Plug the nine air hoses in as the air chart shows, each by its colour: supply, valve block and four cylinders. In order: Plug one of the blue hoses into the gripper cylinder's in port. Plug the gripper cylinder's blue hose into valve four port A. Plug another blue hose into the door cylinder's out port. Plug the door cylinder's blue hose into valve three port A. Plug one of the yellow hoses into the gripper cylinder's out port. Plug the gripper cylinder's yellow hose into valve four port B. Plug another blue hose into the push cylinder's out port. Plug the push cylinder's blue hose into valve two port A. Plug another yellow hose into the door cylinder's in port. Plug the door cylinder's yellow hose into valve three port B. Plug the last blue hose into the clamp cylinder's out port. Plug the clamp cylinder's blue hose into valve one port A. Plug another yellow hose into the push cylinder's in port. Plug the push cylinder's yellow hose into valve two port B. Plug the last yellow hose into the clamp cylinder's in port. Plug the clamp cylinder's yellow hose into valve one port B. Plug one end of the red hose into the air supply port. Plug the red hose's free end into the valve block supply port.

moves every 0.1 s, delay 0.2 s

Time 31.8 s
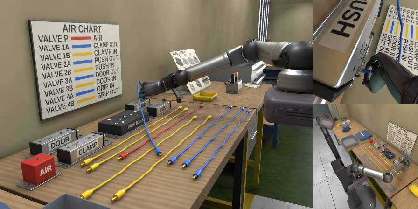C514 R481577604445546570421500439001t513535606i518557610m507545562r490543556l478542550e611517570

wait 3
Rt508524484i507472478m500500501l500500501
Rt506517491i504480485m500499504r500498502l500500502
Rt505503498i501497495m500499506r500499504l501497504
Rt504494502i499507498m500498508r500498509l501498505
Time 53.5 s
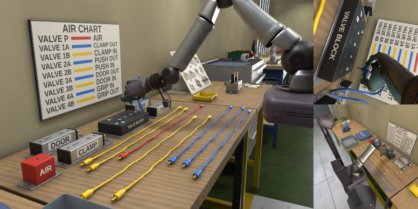C514 R471568545464549579409499459002t518535606i519559608m506545562r490543555l478542551e564464519

R499503503t501507496i502492496
hold
hold
hold
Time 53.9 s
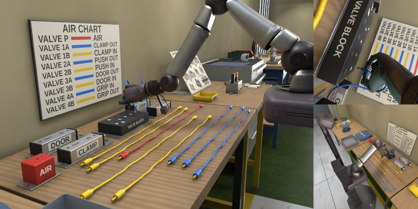C514 R468570547462543582409500458002t518535606i520559608m506545562r490543555l478542551e560470520

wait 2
Rt501508496
Rt501509495i501491495
hold
R501500500t501510495
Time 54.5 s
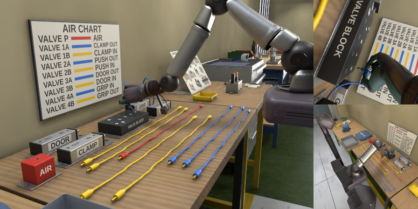C514 R468570547462543582409500458002t518535606i519559608m506545562r490543555l478542551e559470520

R500502500
R499504500
R499505500
R500504500
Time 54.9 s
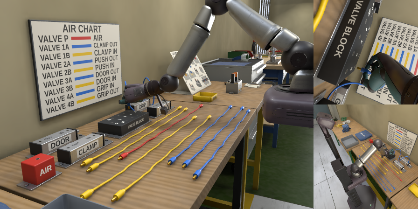C514 R468571547462543582409500458002t518535606i518559608m506545562r490543555l478542551e559470520

R501503500
R502502500
R502502500
R501502500
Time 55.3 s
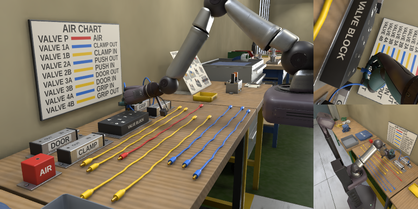C514 R468572547462543582409500458002t518535606i518559608m506545562r490543555l478542551e558472520

R501502501
R501503501
R501504500
R501505500i502490494
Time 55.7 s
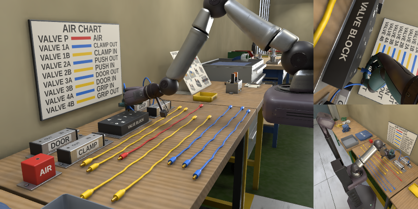C514 R468573547462543582409500458002t518535606i518559608m506545562r490543555l478542551e558472520

R501506500t502512493i502488493e498507505
R501499500t503514492i502487492
Rt504515492i503486492
hold
